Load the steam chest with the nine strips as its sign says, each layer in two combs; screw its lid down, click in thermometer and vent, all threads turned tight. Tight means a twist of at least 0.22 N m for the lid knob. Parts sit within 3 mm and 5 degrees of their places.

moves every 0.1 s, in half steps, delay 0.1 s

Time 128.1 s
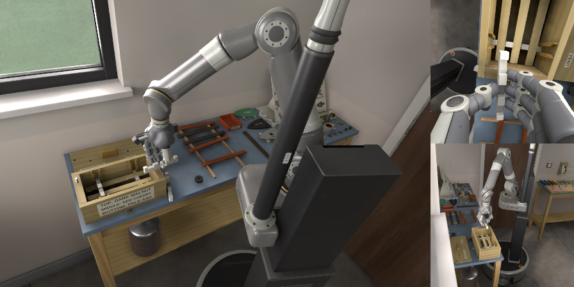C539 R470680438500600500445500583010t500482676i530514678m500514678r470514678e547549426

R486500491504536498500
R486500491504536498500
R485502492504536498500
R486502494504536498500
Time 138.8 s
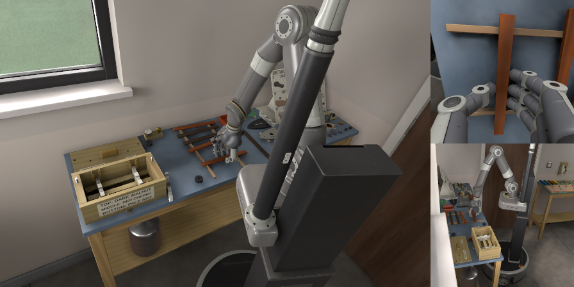C539 R537709485495599509452489587020t500477676i530520679m500520678r470519679e565550446

Rt500502499i500498499m500499500r500497499
Rt500506498i500497498m500499499r500496498
Rt500509497i500495498m500498499r500494498
Rt500510497i500495498m500497498r500494498
R500498500
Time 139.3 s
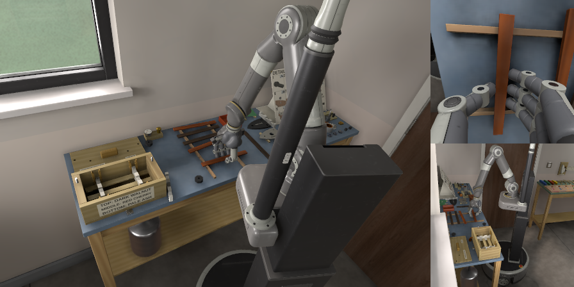C539 R537709485495599509452489587019t500477676i530519678m500519678r470518679e565550446

R500492500m500497499
R500482500r500494498
R500470500
R500462500
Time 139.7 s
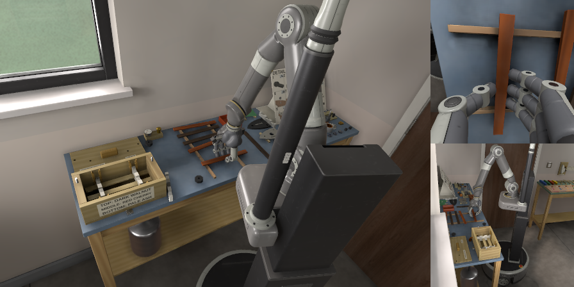C539 R537706485495599510452489587018t500477676i530519678m500519678r470518679e567548443

R502460499
R500462500500500500500
R501476502
R500492500
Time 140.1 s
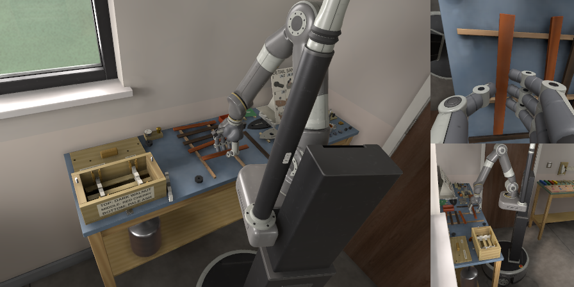C539 R537699484495599510452489587018t500477676i530519678m500519678r470517679e571545437

hold
hold
R500476500
R494452497501500502500
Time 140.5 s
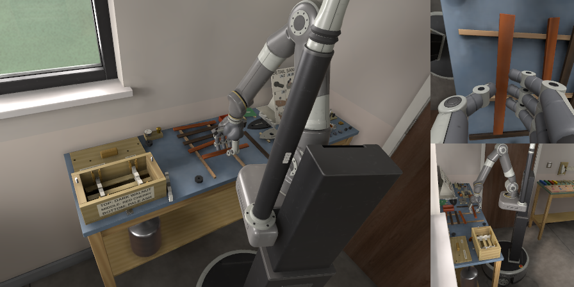C539 R537698484495599510452489587018t500477676i530519678m500519678r470518679e571544437

R471440484504500503500
R445440470506500503500
R423452462510498506500
R412468454513498507500
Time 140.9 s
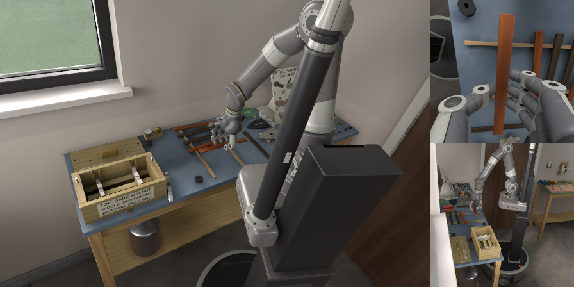C539 R531686481493599513452485586018t500477676i530519678m500519678r470518679e575540425

R405482451513500507500
R403490450514500509500
R403492450514498509500
R404492449512498509500
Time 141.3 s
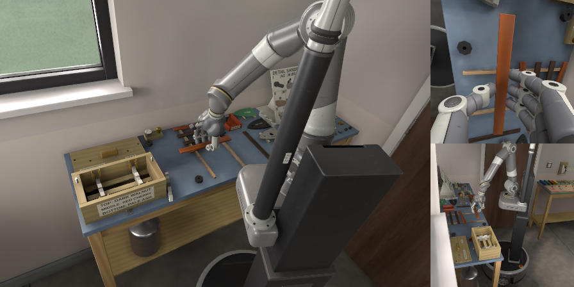C539 R510681471488597523452474584018t500477676i530519678m500519678r470517679e572539418

R404492449512500509500
R403492450514500509500
R403492450514498509500
R402492448514498509500
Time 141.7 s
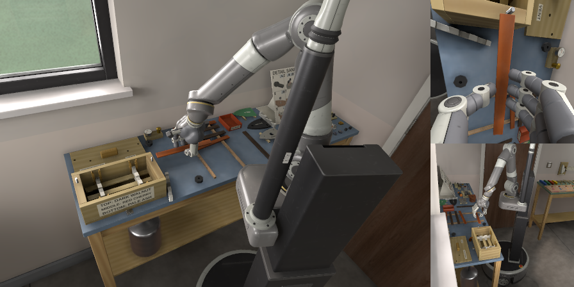C539 R489679460482593532453463580018t500477676i530519678m500519678r470517679e563541417

R403492450514500509500
R403492450514500509500
R403492450512498509500
R405490451514498509500
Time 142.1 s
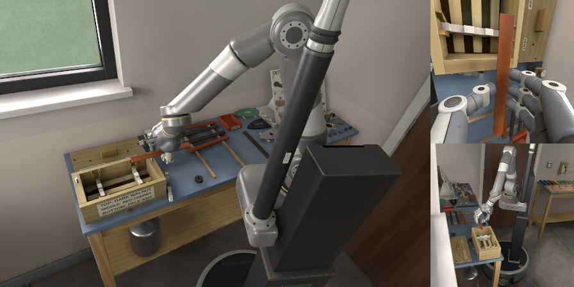C539 R467677449477588541455453576018t500477676i530519678m500519678r470517679e551545414

R405492451515498510500
R404494449515498510500
R407498450514498509500
R414504455513498507500
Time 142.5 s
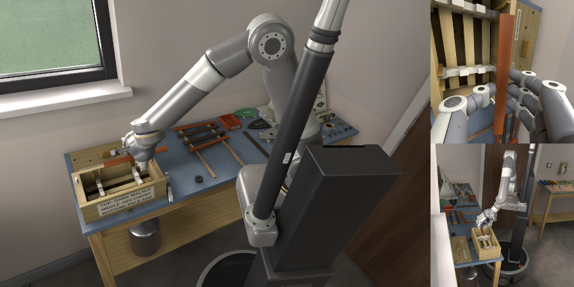C539 R446675439471582550458442570018t500477676i530519678m500519678r470518679e537551410

R436514469510500506500
R460522481
R485516492502498504500
hold
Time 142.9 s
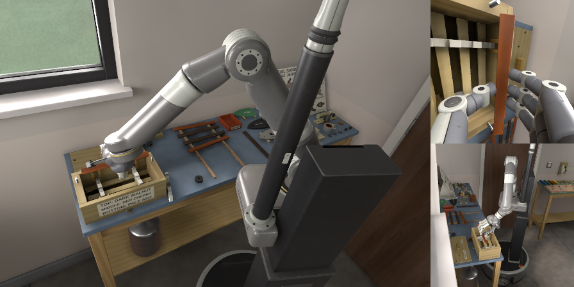C539 R430679431468577555460436566018t500477676i530519678m500519678r470517679e525559405

hold
hold
R499524503503500501500
R498546505504500503500
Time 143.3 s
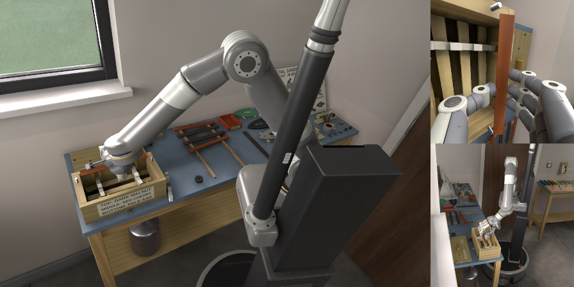C539 R430679431467577555460436565018t500477676i530519678m500519678r470517679e525559405

R497552506504500503500
R497548506504500503500
R498544508
R496538509
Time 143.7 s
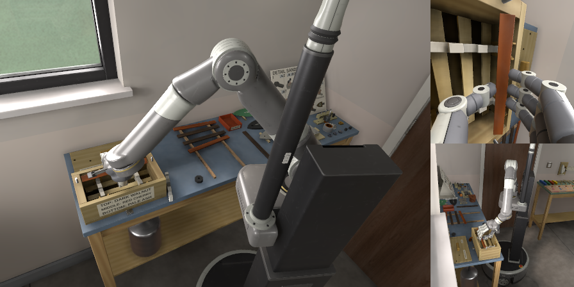C539 R430689432466574557461433563018t500477676i530519678m500519678r470517679e519565403

R497528504
R500520500
R502514499496500497500
R502512499494500497500
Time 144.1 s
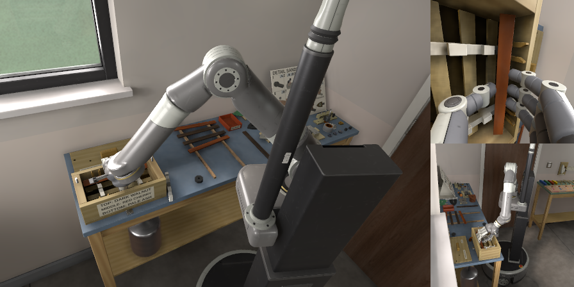C539 R429696433466574558461433563018t500477676i530519678m500519678r470517679e515569403

hold
R500504500497500499500
hold
hold
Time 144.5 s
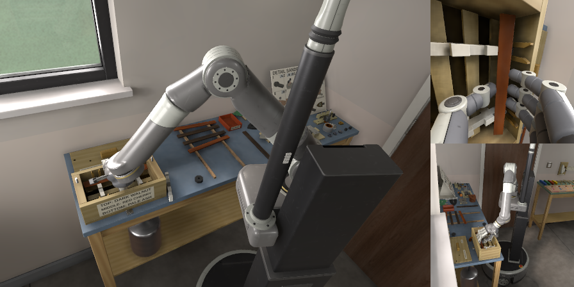C539 R429697433467576556460435565018t500478676i530519678m500519678r470518679e515569404

Rt500504498i500497499m500498499r500497499
R502506499t500499500i500499500m500499500r500499500
Rt500498500i500502500m500502500r500501500
R504504498t500497500i500503500m500503500r500503500
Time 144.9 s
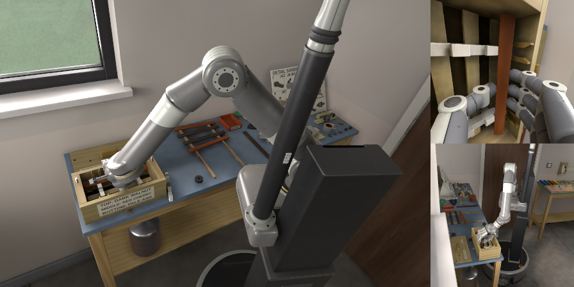C539 R429697433467576556461435565020t500477676i530520679m500520678r470519679e515569404

R504502498t500496500i500504500m500504500r500504500
R502496499t500497500r500503499
R502490499i500501499
R504488498r500502499
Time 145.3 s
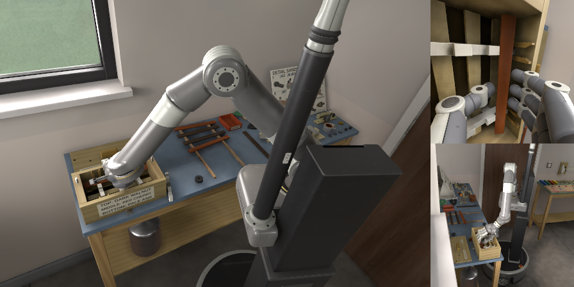C539 R430697433467576556460435565027t500474676i530524679m500524678r470523679e515569404

hold
R500496500
hold
hold
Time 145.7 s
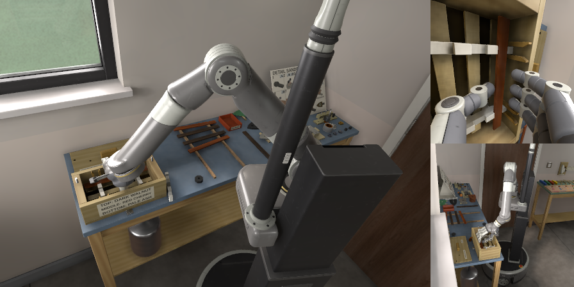C539 R430696432467577555460436565028t500474676i530524678m500524678r470524678e516568404

R502478499
R502454499
R502438499
R502430499
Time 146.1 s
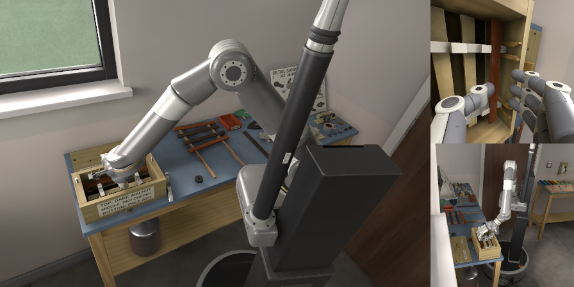C539 R430687432467577555460436565028t500474676i530524678m500524678r470524678e521563405

R504418503499500498500
R516414509498500496500
R550444525492500493500
R581482540486500491500
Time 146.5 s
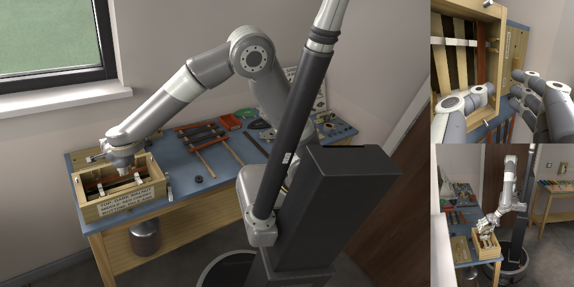C539 R433672433468578554459437566028t500474676i530525678m500524678r470524678e529556406

R594510547483498489500
R595522546483498489500
R595528546484500488500
R593530550483498486500
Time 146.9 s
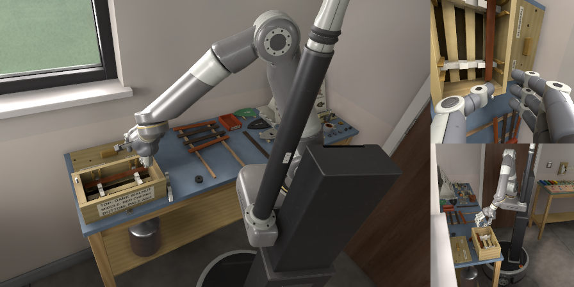C539 R453674443474586544454449572028t500473676i530525678m500524678r470525678e543548413

R588530557482498487500
R584530564483498489500
R582532567483498489500
R578530569483498489500
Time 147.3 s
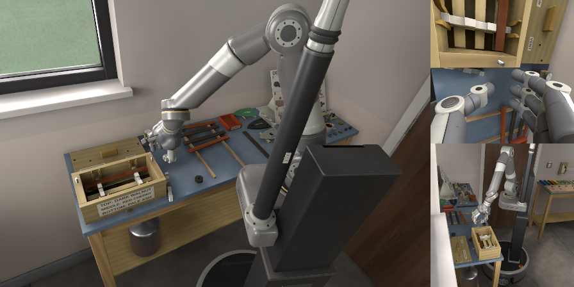C539 R473681456481593532448462577028t500473676i530525678m500524678r470525678e551545420

R575528576483500489500
R571530577484498488500
R568530579484498488500
R567530582483498489500
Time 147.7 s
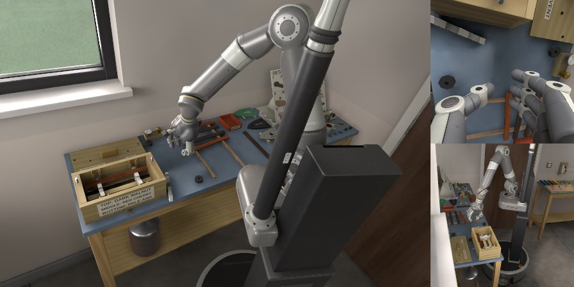C539 R489688472488597520445477580028t500473676i530525678m500524678r470525678e557546431

R563528584484498491500e527524579
R563528587485498490500
R559526584486498491500
R553524578486498491500
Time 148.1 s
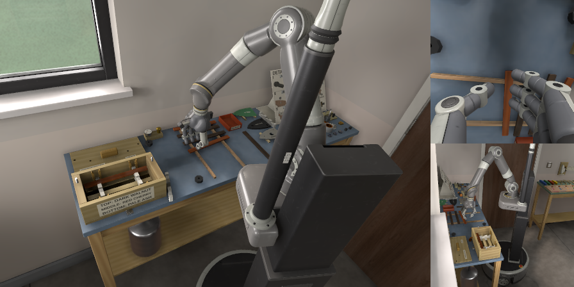C539 R503694490495600508443491581028t500473676i530525678m500524678r470525678e562551448

R544520565489498492500
R533516548493498495500
R518508525
hold
